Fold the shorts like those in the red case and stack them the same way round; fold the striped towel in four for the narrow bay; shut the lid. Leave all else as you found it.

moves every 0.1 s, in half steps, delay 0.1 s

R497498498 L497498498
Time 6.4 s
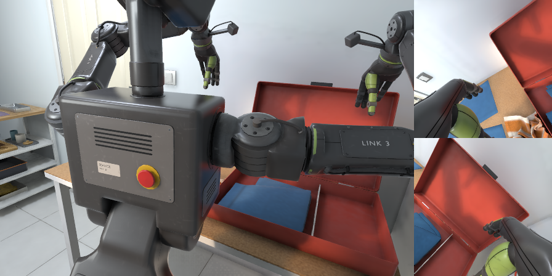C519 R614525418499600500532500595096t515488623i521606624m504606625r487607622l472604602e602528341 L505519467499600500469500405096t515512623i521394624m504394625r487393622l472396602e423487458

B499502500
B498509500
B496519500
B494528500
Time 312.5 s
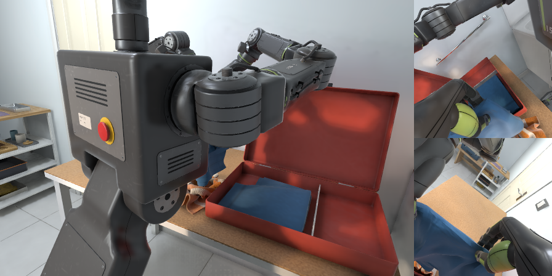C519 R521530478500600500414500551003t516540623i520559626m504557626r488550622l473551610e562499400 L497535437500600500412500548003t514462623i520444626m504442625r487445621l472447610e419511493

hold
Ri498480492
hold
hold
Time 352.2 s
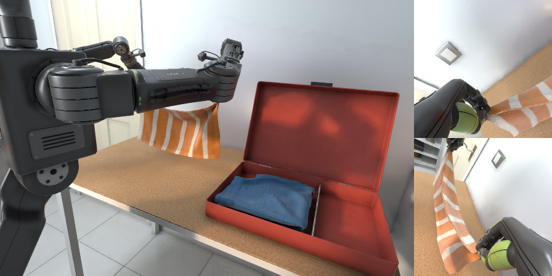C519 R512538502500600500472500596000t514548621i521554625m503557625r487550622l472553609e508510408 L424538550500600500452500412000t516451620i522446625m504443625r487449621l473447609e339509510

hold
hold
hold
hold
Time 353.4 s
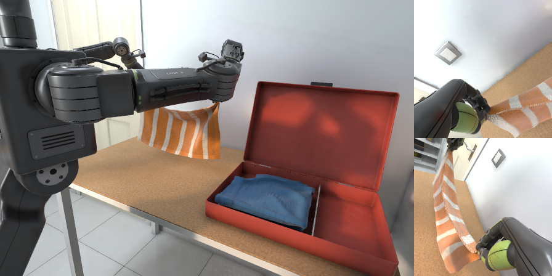C519 R513539503500600500472500596000t514548621i521554625m503557625r487550622l472553609e508509409 L424539551500600500452500412000t516451620i522446625m504443625r487449621l473447609e339509510

R500554488 L491552492502504501500
R489554469 L481554474500504500500
R481546456 L479546460501506498500
R477544451 L477542451500506500500
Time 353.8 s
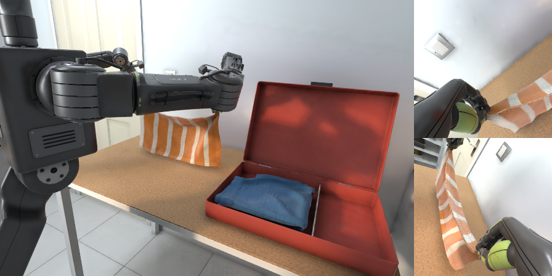C519 R513550499500600500472500596000t514548621i521554625m503557625r487550622l472553609e511515405 L421550549500600500450500414000t516451620i522446625m504443625r487449621l473447609e336513509

R474546452 L477544451499506502500
R476544453500502500500 L477546454496506502500
R477544454 L478546457493506503500
R477544454499502502500e514516457 L476544456493506503500
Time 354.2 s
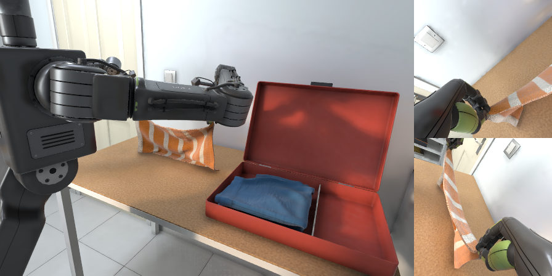C519 R508559491500600500472500596000t514548621i521554625m503557625r487550622l472553609e516522394 L417559540499600499446499416000t516451620i522446625m504443625r487449621l473447609e328517506

R476542453501504503500 L475542455496506502500
R475542450 L474542452496508502500
R474542452500502500500 L476540453494506501500
R474540452500502500500 L476540453493506503500e480500490
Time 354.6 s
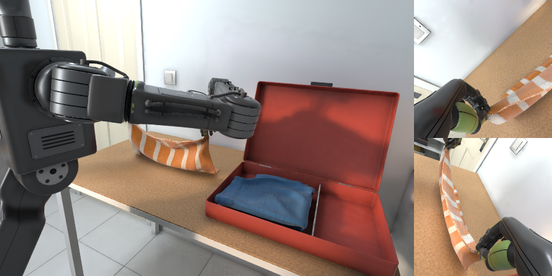C519 R502570480500600500475500597000t514548621i521554625m503557625r487550622l472553609e519526383 L411570530497600495441494419000t516451620i522446625m504443625r487449621l473447609e322519503

R474540452 L476542453495506504500
R475542450499502502500 L474542452496506502500
R476540453 L474540452494506501500
R474540452497502501500 L474540452493508503500
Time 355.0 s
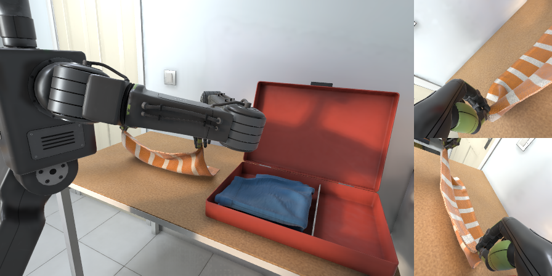C519 R497580470499600500476500597000t514548621i521554625m503557625r487550622l472553609e520530374 L405580519495599491438490422000t516451620i522446625m504443625r487449621l473447609e316520500

R474540452496504502500 L476540453491508503500
R474540452496502502500 L476540453491508503500
R475540450496502502500 L473540454493506503500
R475540450496502502500 L472540451492506505500
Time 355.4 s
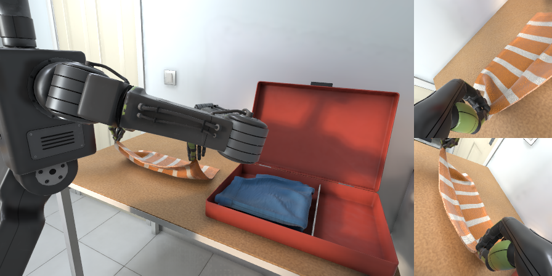C519 R491589459498600497478502597000t514548621i521554625m503557625r487550622l472553609e519533366 L400589509492599485434484427000t516451620i522446625m504443625r487449621l473447609e312521498

R473538449496502502500e497506467 L473538449491508503500
R473536449496502502500e496506469 L472536451491510503500
R472532448496502502500e495506471 L473534449491510503500
R470532447495502504500 L472532448491508503500
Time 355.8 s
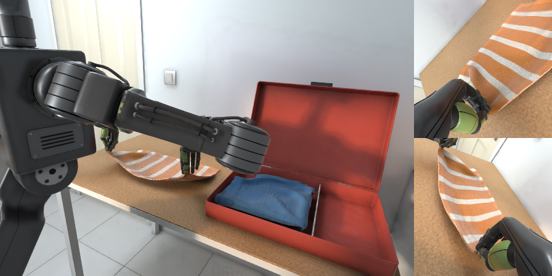C519 R485597449497600495480505598000t514548621i521554625m503557625r487550622l472553609e519535359 L394597499489597480430478432000t516451620i522445625m504443625r487449621l473447609e309522495

R472528448496500502500 L472528448491506503500
R476520456496500502500 L478520457492506502500
R483512467496500502500 L483512467493504503500
R490504482 L489504483496502502500
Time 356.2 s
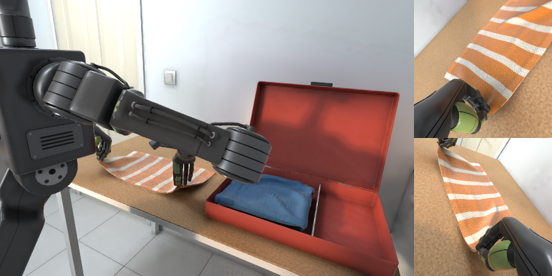C519 R480603439495600492480507598000t514548621i521554625m503557625r487550622l472553609e518537352 L389603488486595474427472437000t516451620i522445625m504443625r487449621l473447609e306523493

hold
hold
hold
hold
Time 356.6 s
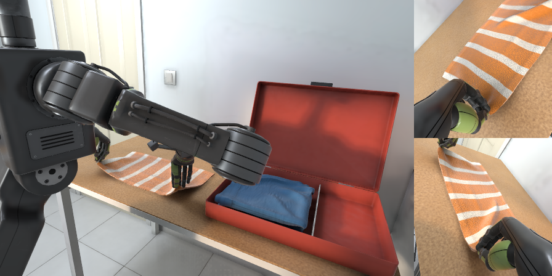C519 R479603437495599491480508598000t514548621i521554625m503557625r487550622l472553609e517537351 L388603487485595473427471438000t516451620i522445625m504443625r487449621l473447609e306523492

hold
R500498500
hold
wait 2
R502488504 L501486503501498498500
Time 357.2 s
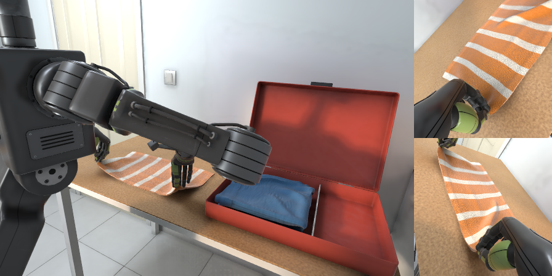C519 R479603438495599491480508598000t514548621i521554625m503557625r487550622l472553609e517537351 L388603487485595473427471438000t516451620i522445625m504443625r487449621l473447609e306523492

R507474512500502500500 L502474511504496498500
R513462520500504500500 L506462523506494499500
R517456528 L509456534507492500500
R523456539499504497500 L512456544508490498500
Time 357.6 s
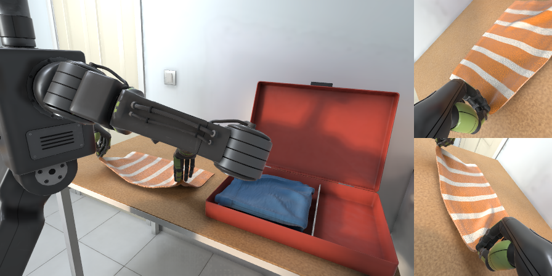C519 R481598441494599491482508598000t514548621i521554625m503557625r487550622l472553609e518535353 L389598491487596475429473435000t516451620i522445625m504443625r487449621l473447609e305521492

R524462544499504497500 L514462548508490498500
R525470545500506500500 L518468550508490498500
R526476548500506500500 L520474549507490500500
R528480549500506500500 L522478550507490500500
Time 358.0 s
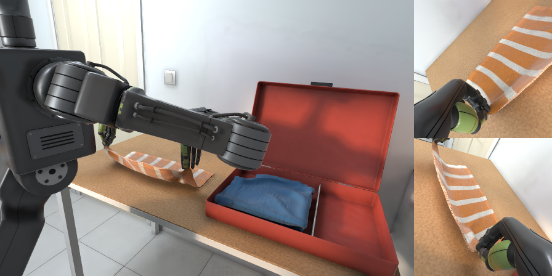C519 R487590451495599491485508599000t514548621i521554625m503557625r487550622l472553609e519534360 L393590502489597480434478428000t516451620i522446625m504443625r487449621l473447609e306520493

R528482552501506498500e502492544 L525482552507490500500
R530486553501506498500 L527486554506490499500e529500521
R530490553498506499500 L527490554506490499500
R528500552497506501500 L527500554504490501500
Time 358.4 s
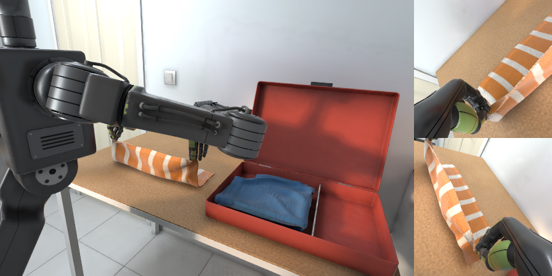C519 R493587463495599491490509599000t514548621i521554625m503557625r487550622l472553609e520532370 L398587514491598483440481422000t516451620i522446625m504443625r487449621l473447609e311521497

R527512551497506501500 L527512551502492501500
R528522549497506501500 L526520548499494502500
R527528546494506501500 L525528545499494502500
R525532542494506501500 L525532542499492502500
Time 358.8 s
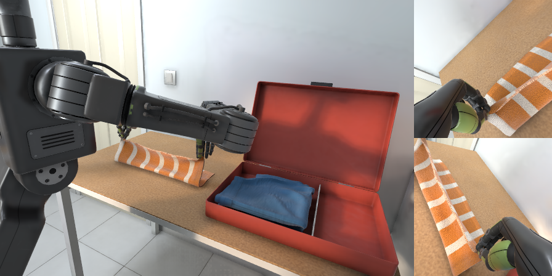C519 R499591474493599488494512599000t514548621i521554625m503557625r487550622l472553609e518534381 L404591526491598483445481419000t516451620i522446625m504443625r487449621l473447609e319523502

R523536541496506502500 L521536540499492502500
R521540540496504502500 L521540538498494503500
R521540538494504501500 L519542534498494503500
R519544534494504501500 L518544531498494503500e546516513
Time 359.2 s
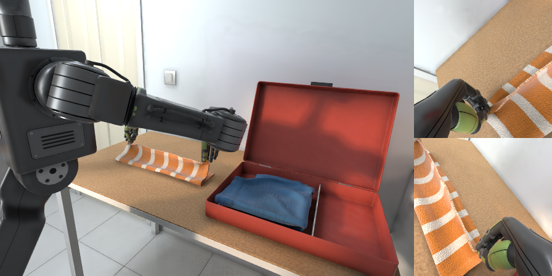C519 R504599484491598483497516599000t514548621i521553625m503557625r487550622l472553609e513538392 L409599535489597480449478417000t516451620i522446625m504443625r487449621l473447609e328527505

R516548530494504501500 L514546526498494503500
R513540520494504501500 L510538518498496503500
R507528512 L505528508498496503500
R503514502 L502514501
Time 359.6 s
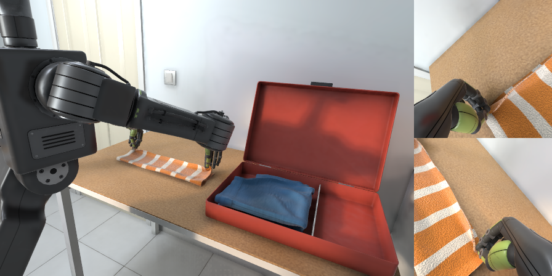C519 R508609490488597479500521598000t514548621i521553625m503557625r487550622l472553609e507541402 L412609541487597477453474416000t516451620i522446625m504443625r487449621l473447609e336531507

R499504497500500500500
hold
hold
hold
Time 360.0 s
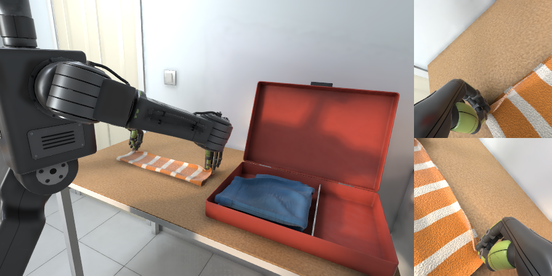C519 R508610490488597479500521598000t514548621i521553625m503557625r487550622l472553609e505542403 L412610541487597477454474415000t516451620i522446625m504443625r487449621l473447609e337532507

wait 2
R503506499 L502506501
R503512502i499485494 L503512502t503484492
R501510506t503512495i499490496m501495498r500502500l500502500 L502510504t502491496i499509497m501506498r500498500l500498500
R500502507t501496501i500500499m501500500r500508500l500506500 L504502505t500506501i499499499m500499499r500492500l500494500
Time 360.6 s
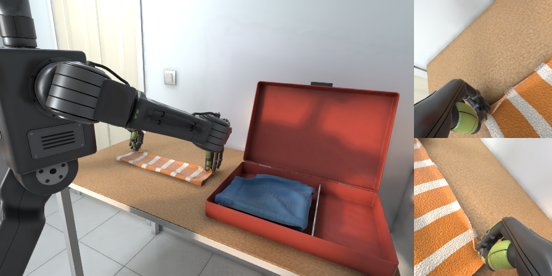C519 R508612491488597479500521598000t514548621i521553625m503557625r487550622l472553609e504543404 L412612542487597477454474415000t516451620i522446625m504443625r487449621l473447609e338533507

R498498506t501484503i500508500m501506500r501509499l500510500 L504498505t499518504i500491501m500493500r500490500l500491500
R498496506t500484503m500504500r500508500 L506496506i499492500m500494500r500492500l501493500
R501496506t500479502i500514500m500510500r500511500l500511500 L506496506t499523503i499486501m501489500r500491500l501491500
R501496506t500489501m500507500 L504496505t500511501i499487500m501491500r500492500l500492500
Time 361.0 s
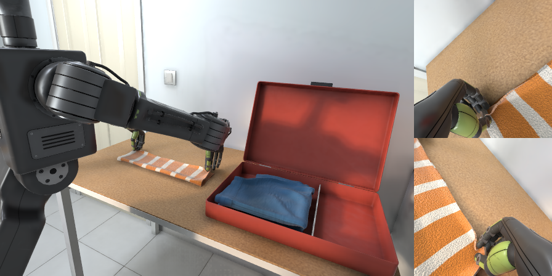C519 R508613493488597479500521598012t515534624i521560625m504562625r488560621l472563609e503543407 L413612543487597477454474415014t515467624i521439625m504436625r487439621l473438609e339534507

Rt500495500i500506500m500504500 Lt500505500i499489500m501492500l499493500
R498498499i500500501l500502500 L501498498i499493500r500497500
Li499496501m501500500
Ri500499500 Lm500503500l500499500
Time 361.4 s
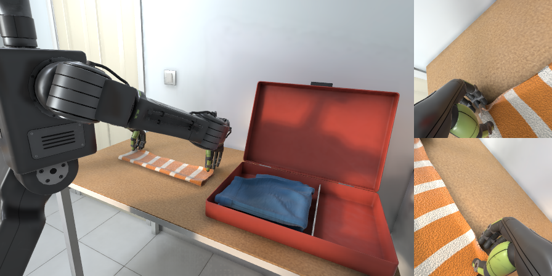C519 R508613494488597479500521598027t515526624i521568626m504567625r487568621l472569609e502543408 L414613544487597477454474415033t515475624i521428625m504426625r487432621l472430609e340534507

Li500499501m500504499
Lm500505499
Rt500499500i500501500m500501500r500502500l500502500 Lt500501500i500498500m501503499r500499500l500499500
R501492498 L502492501501502498500t501496500i500501500r500502500l500502500
R502484501503498499500i500501500m500502500 L502482504t501500500i500499500m500501500r500500501l500501500
R502468504506496499500t500497500i500503500m500504500r500503500l500503500 L503466507505504496500t500501500i500499500r500499500l500499500
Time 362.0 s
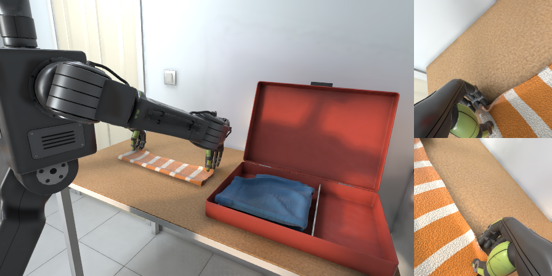C519 R508612494488597479500521598028t515525624i521568625m504568625r487569621l472571609e502543408 L414612545488597478453474416030t515474624i521429625m504428625r487432621l472430609e340534507

R503452502507496497500t500499500i500501500m500501500r500501500l500501500e515476491 L504450505506508494500t500503500i500499500r500498500
R505446496508492495500t500496500i500503500m500503500r500503500l500503500 L506446499506514494500t500504500i500499500m500499500r500496500l500496500
R507452490509488497500t500499500i500501500m500501500r500501500l500501500 L507454490507522493500r500497500
R508460481510484499500t500497500i500503500m500503500r500503500l500503500 L515460481507528493500t500503500i500497500m500497500r500496500l500496500
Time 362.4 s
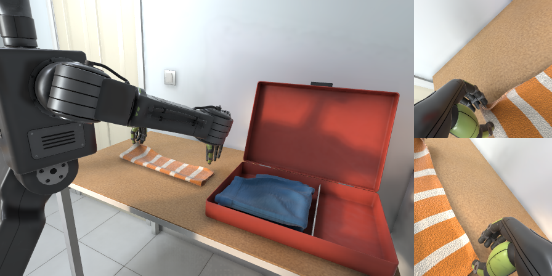C519 R509603495492598484495516599033t515523624i521571625m504571625r487572621l473574609e505539406 L415602546490598483445480419034t515477624i521428625m504428625r487429622l472427609e337530507

R512462474508482498500t500499500i500501500m500501500r500501500l500501500 L523462472507532493500i499498500m500498500r500498500l500498500
R517462466509482497500t500497500i500503500m500503500r500503500l500503500 L531460463508534491500t500503500i499497500m501497499r500498500l500497500e496484502
R522460459509482497500t500499500i500501500m500501500r500501500l500501500 L538458456508534491500t500502500l500499500
R525460454509482497500t500497500i500503500m500502500r500502500l500502500 L546460451507532493500t500502500i500497500m501496500r500498500l500498500
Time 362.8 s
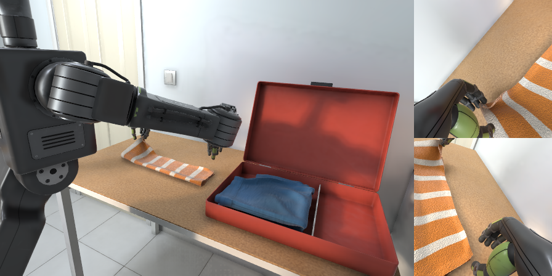C519 R512595489496599490482509598038t515521624i521573625m504574625r487574622l473576609e510537398 L420595540493599491426488433040t515480624i521425625m504426625r487426622l472424609e334527507

R526460453511482498500t500499500i500501500 L549464446507532493500t500502500r500498500l500498500
R526464453510482499500t500497500i500502500m500502500r500502500l500502500 L552470446508534491500t500502500i500498500m500497500r500498500l500498500
R526466453508482498500t500499500m500501500r500501500l500501500 L554474447508534491500t500502500i500498500m500497500r500498500l500498500
R528470456507482497500t500497500i500502500m500502500r500502500l500502500 L553484448504532493500t500502500r500498500
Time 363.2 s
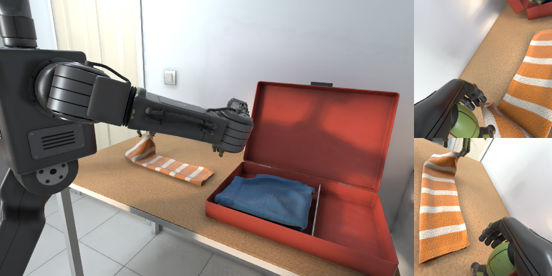C519 R518587480499600497469502595042t515518624i521575625m504576625r487576622l473578609e516536387 L432588529497600498411497454045t515482624i521421625m504422625r487424622l472422609e336526508

R530476458504482498500t500499500i500501500m500501500r500501500l500501500 L554492450503534495500t500502500i499499500m500497500r500498500l500498500
R533480457503482499500t500498500i500502500m500502500r500502500l500502500e509488479 L559498450501534498500i499500500
R536480456500480500500i500501500m500501500r500501500l500501500 L566500447500534500500t500502500m500497500r500498500l501498500
R538480453499480502500t500498500i500502500m500502500r500502500l500502500 L572500444500534500500m500498501e569502507
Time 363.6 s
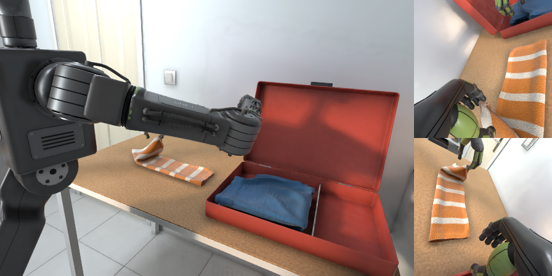C519 R525582471500600500456500590046t515517624i521577625m504577625r487578621l473580609e518534379 L444587519499600500403500477049t515484624i521419625m504420625r487422622l472420609e344528509

R540482454499482502500i500501500m500501500r500501500l500501500 L576502442501534498500t500502500m500498501r500498500l500498500e579504504
R540484454500482500500t500498500i500502500m500502500r500502500l500502500 L577502441501534498500l500499500e582508499
R538484456500480500500i500501500m500501500r500501500l500501500 L577504441498534499500t500502500i500499500r500498500l500499500
R533486460498480499500t500498500i500502500m500502500r500502500l500502500 L575502444498534499500m500501500r500499500l500499500
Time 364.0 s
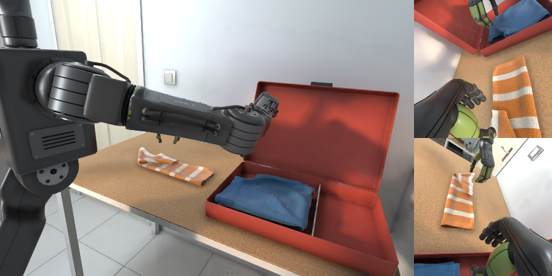C519 R534578461500600501444499583049t514515624i521579625m504579625r487580621l473582609e519532376 L461587506500600500400500503052t515486624i520420625m504418626r487420622l472418609e360529510

R527488465498482499500i500501500m500501500r500501500l500501500 L570504448500536500500i501499500r500499500l500499500
R521492471500482500500t501498500i500502500m500502500r500502500l500502500 L567506453500532500500l500499500
R515494477500482500500l500501500 L566508454500528500500
R510496480498486499500 L567514453502524501500
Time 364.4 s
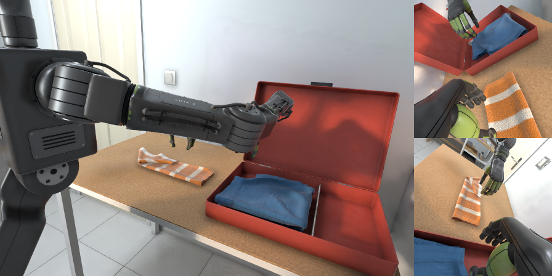C519 R540577454499600500432499574053t515513624i521581625m504581625r487581621l473584609e519530376 L477589495499600500404499528053t515487624i521419625m504419626r487419622l472416609e378532507

R509496482498488499500 L571522451503518502500e588510457
R509498482500488500500 L572534452503514502500e594512447
R507498486500488500500 L570544455502514504500
R504498491500488500500 L556546462501514503500
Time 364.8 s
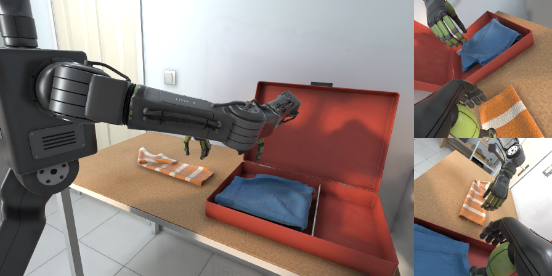C519 R543577450499600500426499567054t515512624i521581625m504582625r487582621l473584609e519529377 L493595485497600502409496541053t515487624i521419625m504419626r487418622l472416609e397534498

R499496494498490499500 L539538473502512501500
R497496498 L520524487
hold
R494498498500500500500 L497498501500500500500
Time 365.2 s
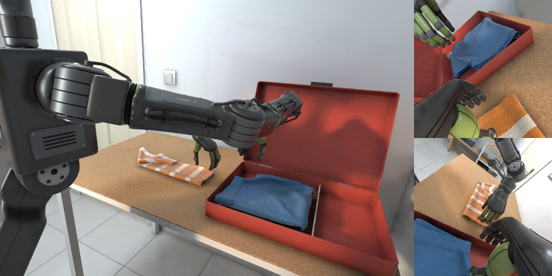C519 R544577449500600500422500563054t515512624i521581625m504582625r487582621l473584609e519529379 L502603480495600502412495548053t515487624i521419625m504419626r487418622l472416609e410539486

hold
hold
R498496499
hold
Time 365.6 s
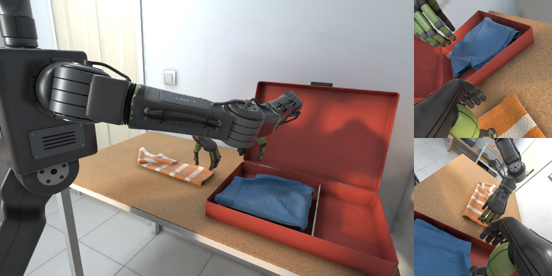C519 R544577449499600500422500562054t515512624i521581625m504582625r487582621l473584609e519529379 L502603481495600502412495548053t515487624i521419625m504419626r487418622l472416609e411539485

L494498498
L492498502
L492496502
hold
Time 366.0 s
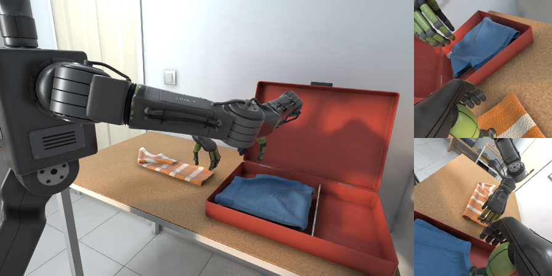C519 R544577449499600500422500562054t515512624i521581625m504582625r487582621l473584609e519529379 L501603481495600502412495548053t515487624i521419625m504419626r487418622l472416609e410539486

R497498498
hold
Rm500499500 L494496501
R494496501500508500500 L483488511501500498500
R491496503500516500500t500502500i500499500r500499500l500499500 L469476522499500497500
R482498510501524498500t500501500 L453466536498500496500
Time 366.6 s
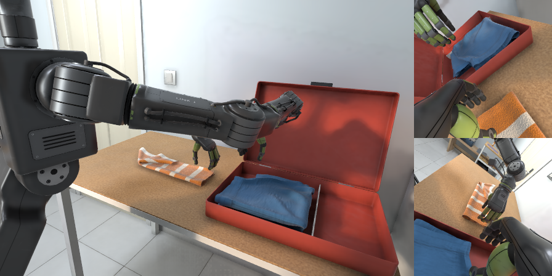C519 R544577449499600500423500564054t515512624i521581625m504581625r487582621l473584609e519529379 L500602482495600503412495548053t515487624i521419625m504419626r487418622l472416609e408539487

R475498517501530498500t500502500r500498500l500498500 L443462547496500495500
R467496524500534500500t500506500i500497500m500498500 L438468550498500496500e440488544
R463496531500536500500t500501500i500499500m501500500e503500481 L438476550498500496500e442490538
R465500532502534501500t500505500i500497500m500498500 L443488547498500496500e446500527
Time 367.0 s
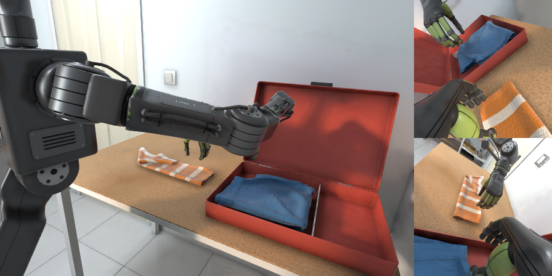C519 R539577453500600500439500579050t515515624i521580625m504580625r487580621l473582609e520531372 L489595491499600501412498548053t515487624i521419625m504419626r487418622l472416609e395537498

R465502532502534501500t500499500i500499500r500499500l500499500 L448496543496500495500e454506520
R460510539503534499500 L452500540496498495500
R455516547503534499500m500499500r500499500 L451500542498498496500
R451520554504534501500r500499500 L449498541498498496500
